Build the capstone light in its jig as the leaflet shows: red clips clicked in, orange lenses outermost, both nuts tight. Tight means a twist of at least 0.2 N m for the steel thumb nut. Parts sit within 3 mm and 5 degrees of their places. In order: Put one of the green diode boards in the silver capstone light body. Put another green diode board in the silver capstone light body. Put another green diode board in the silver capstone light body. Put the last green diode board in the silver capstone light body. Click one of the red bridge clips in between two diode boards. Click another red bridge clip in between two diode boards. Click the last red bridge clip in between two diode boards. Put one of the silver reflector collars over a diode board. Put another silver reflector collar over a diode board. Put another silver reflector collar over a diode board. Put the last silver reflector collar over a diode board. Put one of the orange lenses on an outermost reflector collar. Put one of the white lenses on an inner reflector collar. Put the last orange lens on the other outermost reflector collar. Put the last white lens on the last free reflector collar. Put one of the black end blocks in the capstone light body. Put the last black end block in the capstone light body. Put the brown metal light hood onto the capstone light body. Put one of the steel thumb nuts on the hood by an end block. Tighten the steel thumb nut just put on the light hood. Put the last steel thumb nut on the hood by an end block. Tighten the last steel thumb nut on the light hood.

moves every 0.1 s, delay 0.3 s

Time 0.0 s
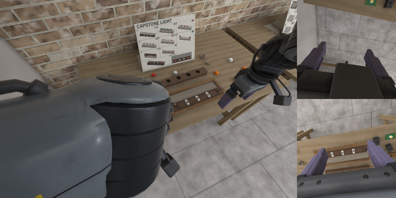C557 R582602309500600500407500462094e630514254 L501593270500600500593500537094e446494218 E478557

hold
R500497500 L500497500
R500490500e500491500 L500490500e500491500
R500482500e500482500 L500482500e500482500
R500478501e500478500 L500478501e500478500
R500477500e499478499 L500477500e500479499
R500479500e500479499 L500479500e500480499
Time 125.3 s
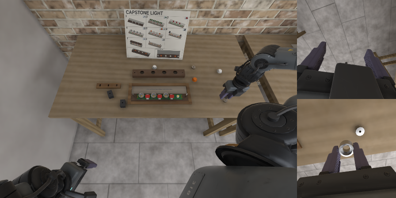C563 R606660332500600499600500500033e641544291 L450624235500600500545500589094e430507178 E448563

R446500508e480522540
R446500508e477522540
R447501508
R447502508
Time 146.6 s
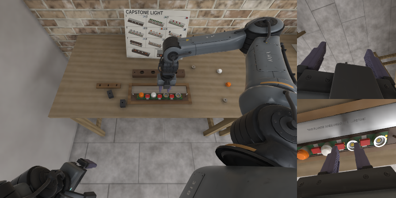C563 R533663345500600500600500500036e603569336 L450624235500600500545500589094e430507178 E448563

R553501510
R553501510e533499469
R553501509e530501468
R553501509e526500471
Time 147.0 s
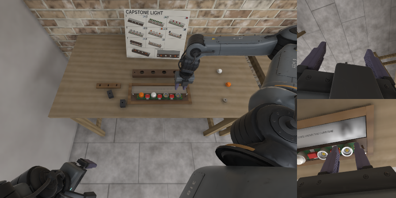C563 R557664350500600500600500500036e622568324 L450624235500600500545500589094e430507178 E448563

R553501509e522498473
R554501509500501499500e519497474
R554500509e516497476
R553500510500500500500e513496479
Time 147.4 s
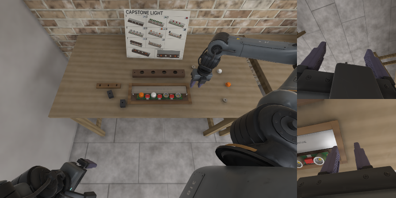C563 R580664354500600500600500500036e634568310 L450624235500600500545500589094e430507178 E448563

R553501510e510497482
R553501509
R552500509
R551500509
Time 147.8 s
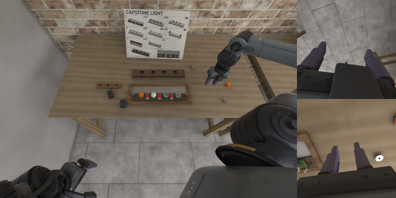C563 R604664358500600500600500500036e640566300 L450624235500600500545500589094e430507178 E448563

R547500509
R535500506e500501499
R522501504
R510501502
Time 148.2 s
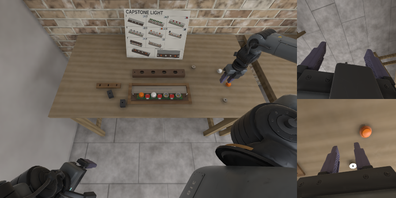C563 R627664362500600500600500500036e642563298 L450624235500600500545500589094e430507178 E448563

hold
hold
hold
R501509501
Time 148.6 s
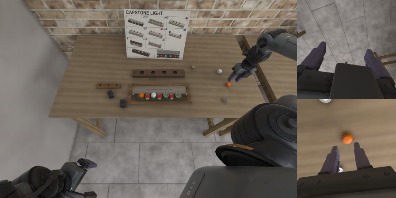C563 R636665364500600500600500500036e642564297 L450624235500600500545500589094e430507178 E448563

R502519502
R502522503
R501521503
R501518502
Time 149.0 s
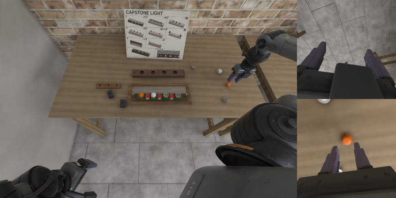C563 R636669364500600500600500500036e641565299 L450624235500600500545500589094e430507178 E448563

R501514500
R500508499
hold
hold
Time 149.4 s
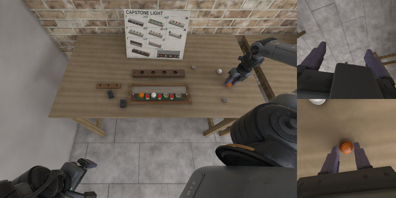C563 R637677365500600500600500500036e639567303 L450624235500600500545500589094e430507178 E448563

hold
R500500500500500500464
hold
hold
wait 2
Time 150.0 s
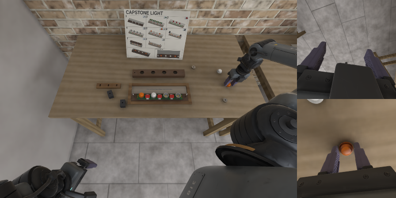C563 R637678365500600500600500500036e639568303 L450624235500600500545500589094e430507178 E448563

hold
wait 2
R500486500e504497495
R498472500e507493490
R490464497e507490488 Le500500500
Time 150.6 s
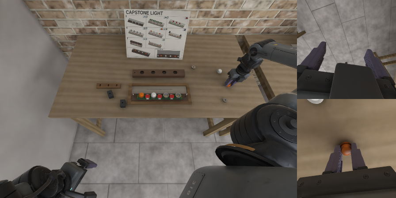C563 R637678365500600500600500500024e639568303 L450624235500600500545500589094e430507178 E448563

R479463494e505484489
R464475491e501485496
R452491487e500494499
R447499486e498500504
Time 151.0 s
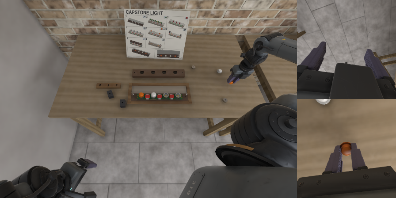C563 R633665364500600501600500500024e642563297 L450624235500600500545500589094e430507178 E448563

R447501485e497504507
R447500486e496505510
R447501486e492505515
R447500486e488503520
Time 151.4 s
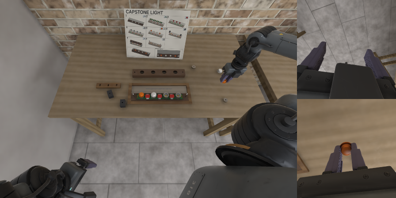C563 R613661358501600500600499500024e641562299 L450624235500600500545500589094e430507178 E448563

R447500486e485499524
R447500485
R447501486
R447501486
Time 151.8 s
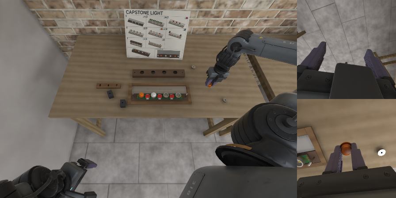C563 R589661352501600500600499500024e636563307 L450624235500600500545500589094e430507178 E448563

R448501486
R450505487
R457510488500499500500
R472515492
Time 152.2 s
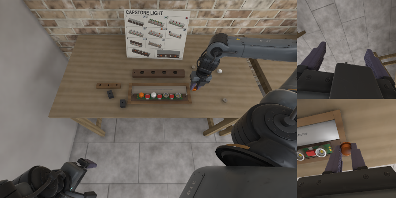C563 R565661346500600500600500500024e625565320 L450624235500600500545500589094e430507178 E448563

R489518496
R498512499
hold
hold
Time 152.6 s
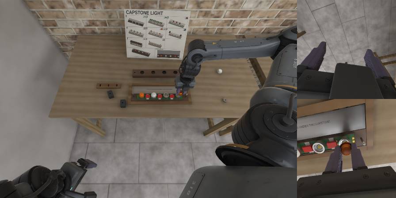C563 R550667341501600500600499501024e615568329 L450624235500600500545500589094e430507178 E448563

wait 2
R500501501
R500502501
R500503501
R500504500
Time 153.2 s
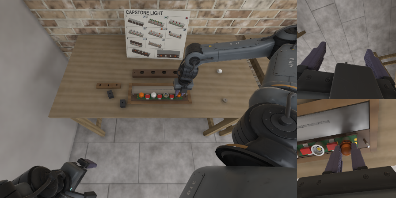C563 R550669341500600500600500501024e614569330 L450624235500600500545500589094e430507178 E448563

R500505500
R500505500
hold
hold
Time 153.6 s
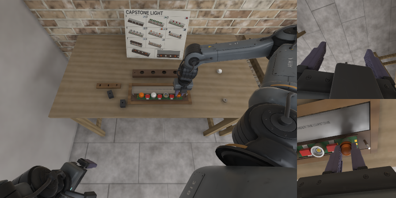C563 R550670341500600500600500500024e614569330 L450624235500600500545500589094e430507178 E448563

hold
R500500500500500500512
hold
hold
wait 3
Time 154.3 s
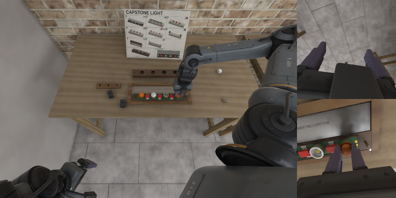C563 R550671341500600500600500500024e614569330 L450624235500600500545500589094e430507178 E448563

hold
hold
R503489502
R509479505
R522481514
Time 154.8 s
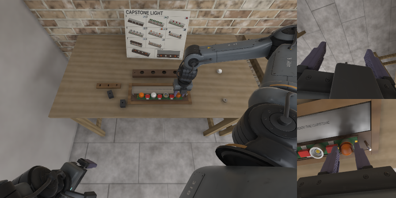C563 R550671341500600500600500500036e614569330 L450624235500600500545500589094e430507178 E448563

R534489522
R541496526e522495481
R542500527e520497482
R542501527e517498484
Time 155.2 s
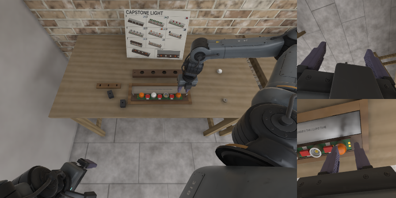C563 R559664347500600500600500501036e621566324 L450624235500600500545500589094e430507178 E448563

R543501527
R543501527
R542501527500501500500
R542501527
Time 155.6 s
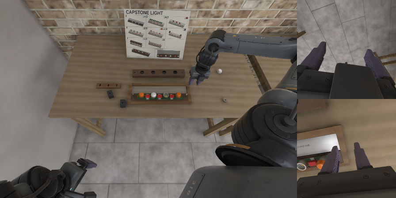C563 R578664359500600500600500501036e629565317 L450624235500600500545500589094e430507178 E448563

R542500527
R542500527
R543501527e498504503
R542501528
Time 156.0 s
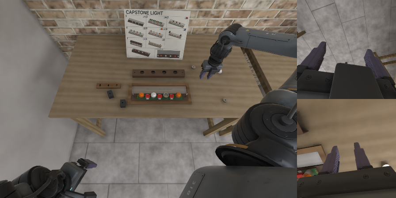C563 R597664371500600499600500500036e630563315 L450624235500600500545500589094e430507178 E448563

R541501527
R539501525
R536501523
R527500517
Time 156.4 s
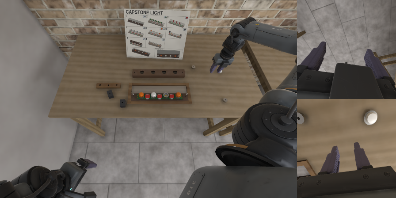C563 R615665384500600500600500500036e627564318 L450624235500600500545500589094e430507178 E448563

R518500511
R509500506
hold
hold
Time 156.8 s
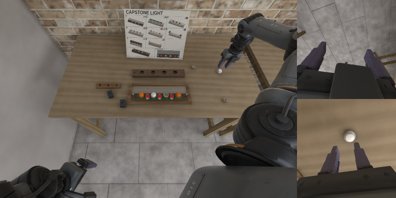C563 R628665391500600500600500500036e622566324 L450624235500600500545500589094e430507178 E448563

hold
R500510501
R501519502
R501522502
R501521502
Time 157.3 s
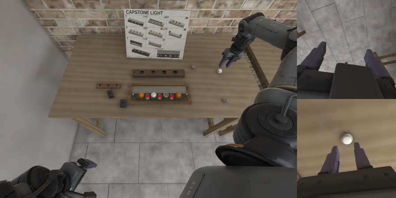C563 R629665392500600500600500500036e621566325 L450624235500600500545500589094e430507178 E448563

R501518501
R501514500
R500507500501500500500
R500502500
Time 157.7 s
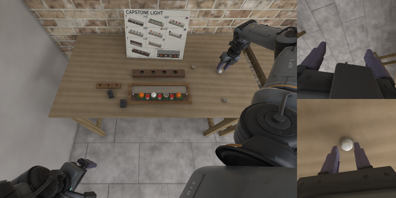C563 R629675393500600500600500500036e617569328 L450624235500600500545500589094e430507178 E448563

hold
hold
hold
hold
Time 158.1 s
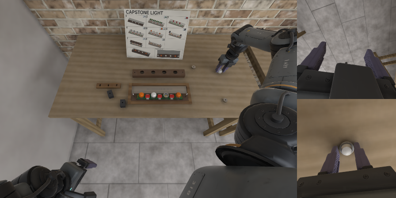C563 R629678393500600500600500500036e617570328 L450624235500600500545500589094e430507178 E448563

R500500500500500500464
hold
hold
hold
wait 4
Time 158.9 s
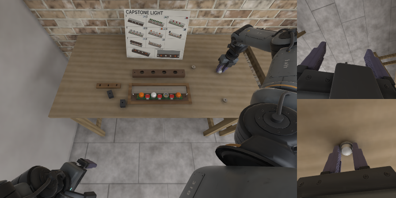C563 R629678393500600500600500500025e617570328 L450624235500600500545500589094e430507178 E448563

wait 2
R500487501
R498473500
R492464496
R483463490
R469475483e520493483
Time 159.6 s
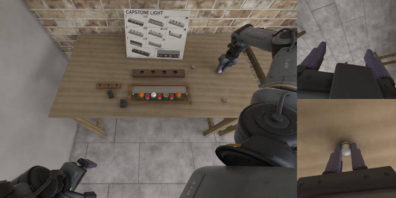C563 R629674393500600501600500500024e619568326 L450624235500600500545500589094e430507178 E448563

R457491478
R452500475
R453501474
R452500475
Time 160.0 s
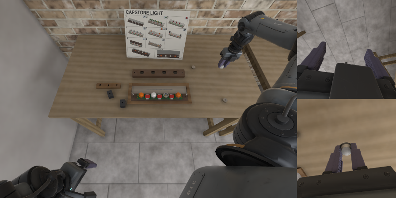C563 R619661388500600501600500500024e627565319 L450625235500600500545500589094e430507178 E448563

R452500475
R453500475e498504502
R453501476e495506506
R453500476
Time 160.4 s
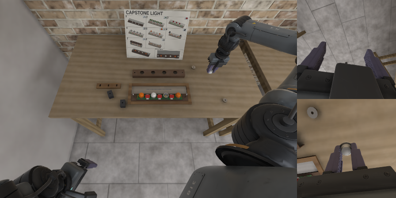C563 R597661376501600501600499500024e629564317 L450625235500600500545500589094e430507178 E448563

R452500476
R453501475
R453501475
R453500475
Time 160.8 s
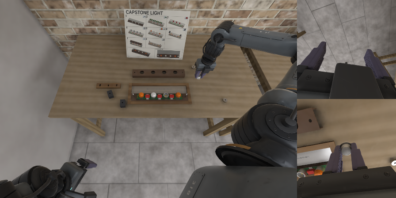C563 R576661365500600501600500500024e625565320 L450624235500600500545500589094e430507178 E448563

R453500476
R453500475
R453501476
R456506477
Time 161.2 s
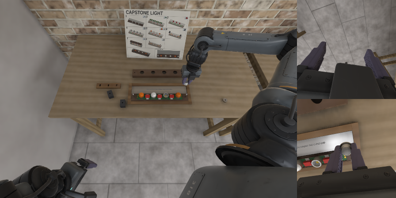C563 R555661354500600501600500500024e616567328 L450624235500600500545500589094e430507178 E448563

R462511480
R476515487
R490517495
R499512499
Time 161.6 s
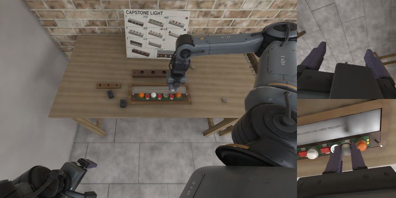C563 R535663344501600500600499500024e601571337 L450624235500600500545500589094e430507178 E448563

hold
hold
hold
R499500500
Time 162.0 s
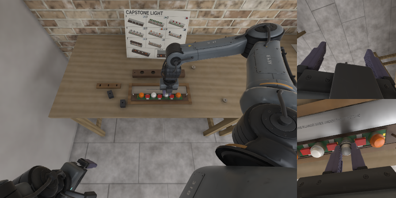C563 R531669341500600500600500500024e598573338 L450624235500600500545500589094e430507178 E448563

R499501500
R500503501
R500504500
R500504500
R500505500
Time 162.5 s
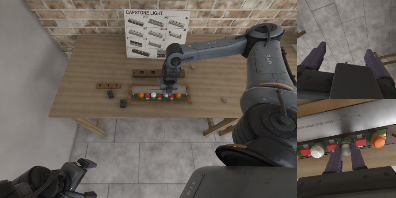C563 R531669341500600500600500500024e598573338 L450624235500600500545500589094e430507178 E448563

R500504500
hold
hold
R500500500500499500516
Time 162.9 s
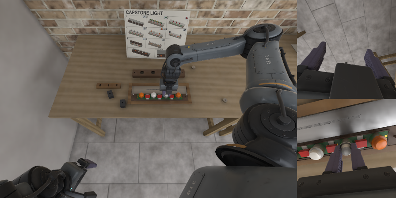C563 R531671341500600500600500500024e597574339 L450624235500600500545500589094e430507178 E448563

hold
R500500500500500500500
hold
hold
hold
